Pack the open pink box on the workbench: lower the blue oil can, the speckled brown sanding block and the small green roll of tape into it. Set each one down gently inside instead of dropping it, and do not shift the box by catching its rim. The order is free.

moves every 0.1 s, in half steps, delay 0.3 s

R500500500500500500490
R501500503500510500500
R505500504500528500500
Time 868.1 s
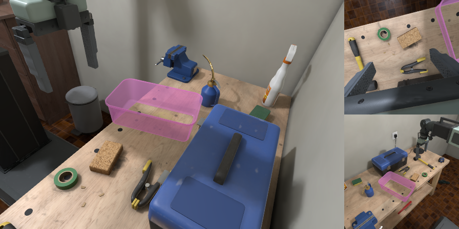C540 R451561347500600500549500587110e431494362

R508500507500544500500
R512500510500558500500
R511500512500564500500
R511500512500566500500
R513500512500566500500
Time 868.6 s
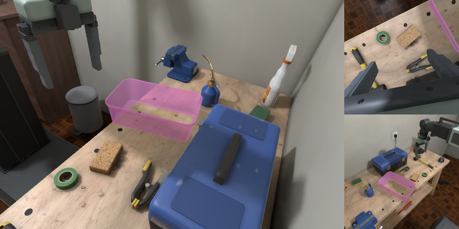C540 R452561348500600500569500572100e432494363

R513500512501566498500
R512500510501566498500
R512500510500566500500
R510500509500556500500
R508500509500542500500
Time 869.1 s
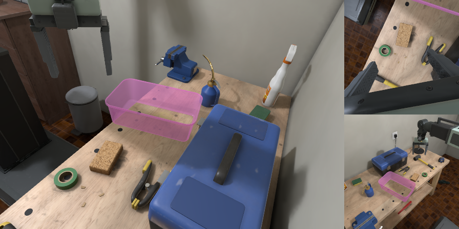C540 R456561352500600500600500510100e435494366

R505500506500524500500
hold
hold
hold
R500502500
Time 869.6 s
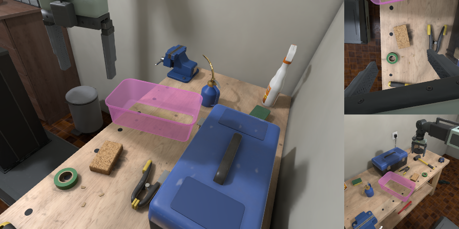C540 R458561354500600500597500476100e437494367

R500508500e498508499
R500518500e498518499
R500526500e498528499
R500534500e500534500
R500542500e500540500
R500550500e500542500
R500558500e500544500
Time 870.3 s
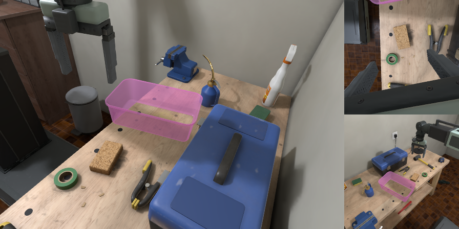C540 R458566354500600500597500477100e437500367

R500556500e498542499
R500558500e498544499
R500556500e500544500
R500556500e500542500
R500558500e500542500
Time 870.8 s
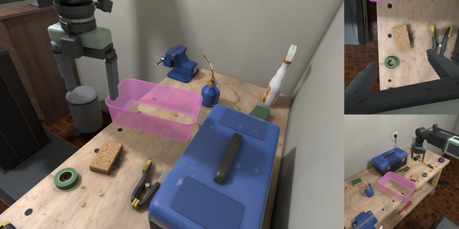C540 R458578354500600500597500477100e437512367

R500558500e498542499
R500558500e498542499
R500558500e498542499
R500558500e499542502
R500558500e499544502
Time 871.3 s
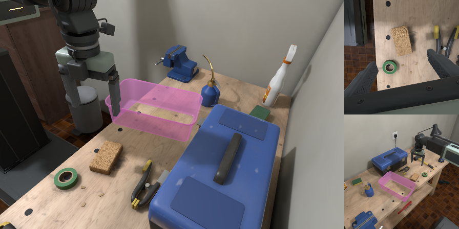C540 R458591354500600500597500477100e437525367

R500556500e497542501
R500556500e498542499
R500554500e498544499
R500556500e497544501
R500556500e497542501
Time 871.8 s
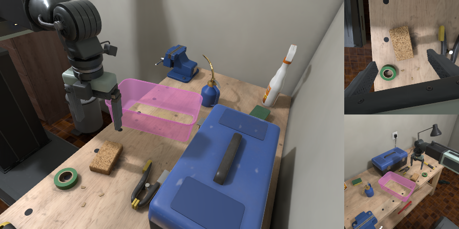C540 R458603354500600500597500477100e437537367

R500554500e497542501
R500556500e497544501
R500556500e497542501
R500554500e497542501
R500552500e497542501
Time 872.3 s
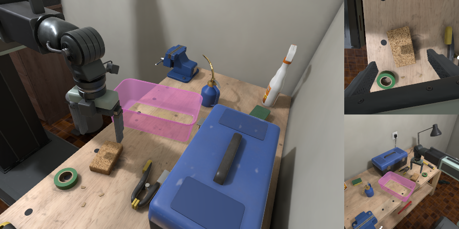C540 R458616354500600500597500477100e437550367

R500546500e497544501
R500536500e497536501
R500522500e497522501
R500508500e497510501
hold
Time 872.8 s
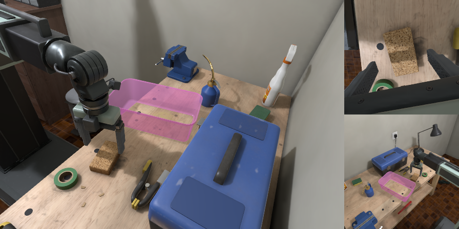C540 R458627354500600500597500477100e437560367

hold
R500500500
R500510500e497510501
R500528500e497528501
R500540500e497540501
R500544500e497542501
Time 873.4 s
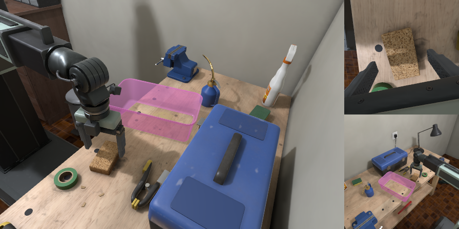C540 R458631354500600500597500477100e437563367

R500536500e497536501
R500520500e497520501
hold
hold
hold
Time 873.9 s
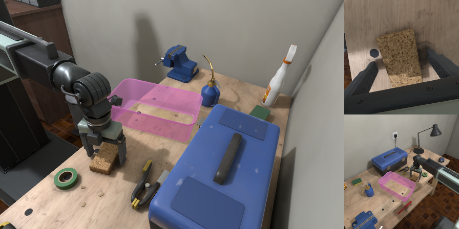C540 R458640354500600500597500477100e437573367

hold
R500500500500500500460
R500500500500500500460
R500500500500500500460
hold
R499500502500500500460
R500500500500500500460
R500500500500500500490
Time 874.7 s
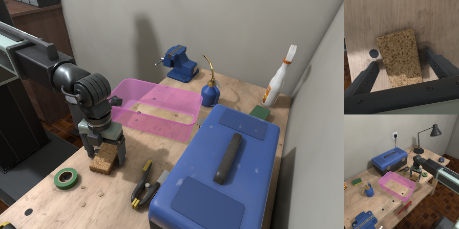C540 R458640354500600500597500477065e437573367

R500500500500500500490
R500500500500500500490
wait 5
R500498500
R500492500e497492501
R498478499e497478501
R498462499e497464501
R500450500e497456501
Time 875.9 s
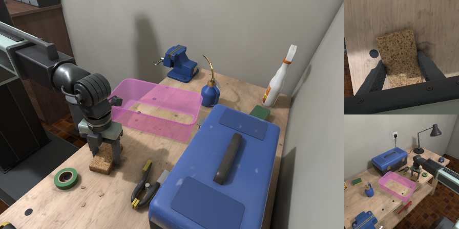C540 R458640354500600500597500477061e437572367

R500442500e499456502
R499444502e499456502
R499444502e499458502
R500444500e500458500
R501442498e500458500
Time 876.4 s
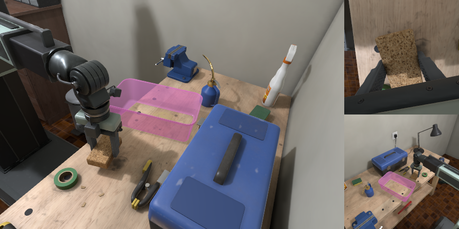C540 R458629354500600500597500477061e437561367

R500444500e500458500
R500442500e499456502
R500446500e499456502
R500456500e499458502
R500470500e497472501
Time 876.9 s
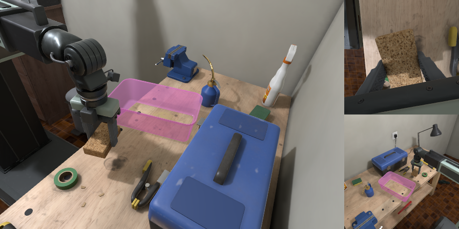C540 R458617354500600500597500477061e437548367

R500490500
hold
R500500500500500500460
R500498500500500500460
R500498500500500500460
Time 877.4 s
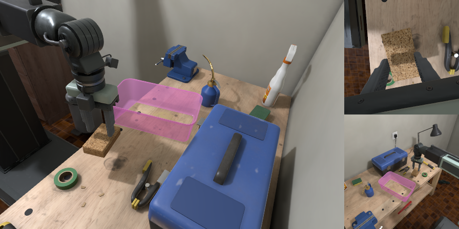C540 R458609354500600500597500477051e437542367

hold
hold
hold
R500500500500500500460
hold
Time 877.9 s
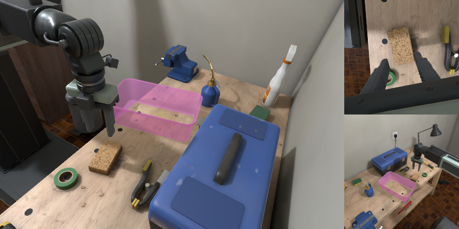C540 R458609354500600500597500477051e437542367

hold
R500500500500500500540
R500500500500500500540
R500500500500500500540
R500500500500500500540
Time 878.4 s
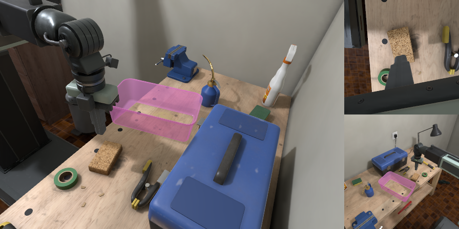C540 R458609354500600500597500477000e437542367

R500500500500500500540
R500500500500500500540
R500500500500500500522
hold
hold
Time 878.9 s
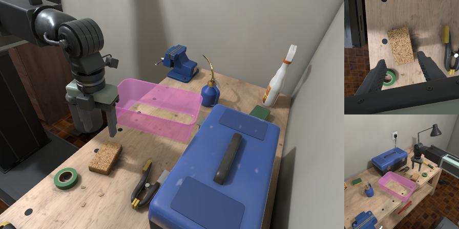C540 R458609354500600500597500477089e437542367

hold
R500502500
R500510500e500510500
R500526500e500526500
R500542500e500538500
R500552500e500544500
R500558500e500544500
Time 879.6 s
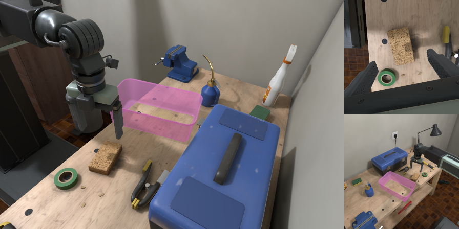C540 R458610354500600500597500477100e437544367

R500556500e500542500
R500554500e500544500
R500552500e500542500
R500542500e500542500
R500526500e500526500
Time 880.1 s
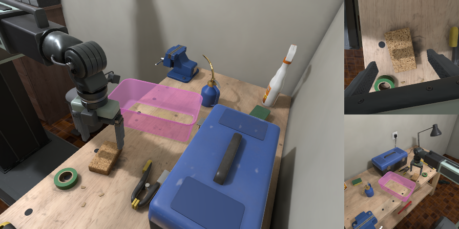C540 R458623354500600500597500477100e437557367

hold
hold
hold
hold
R500502500
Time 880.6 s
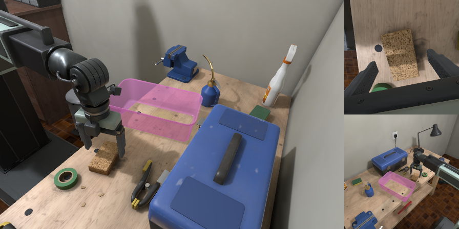C540 R458630354500600500597500477100e437563367

R500512500e500512500
R500528500e500528500
R500540500e500540500
R500542500e500542500
R500534500e500534500
hold
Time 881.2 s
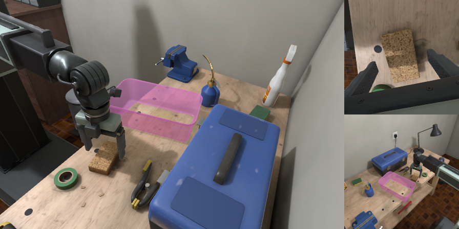C540 R458634354500600500597500477100e437568367

hold
hold
hold
hold
R500500500500500500460
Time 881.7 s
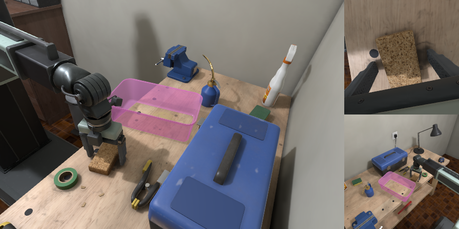C540 R458640354500600500597500477100e437573367

R500500500500500500460
R500500500500500500460
R500500500500500500460
R500500500500500500460
R500500500500500500490
R500500500500500500490
R500500500500500500490
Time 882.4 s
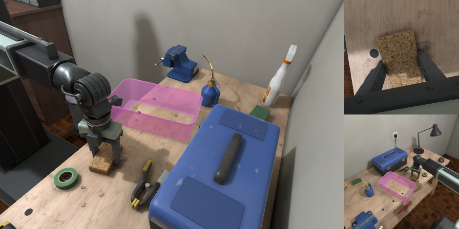C540 R458640354500600500597500477062e437573367

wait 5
R500498500
R500488500e497488501
R499474502e497474501
R497460501e497464501
R500448500e500458500
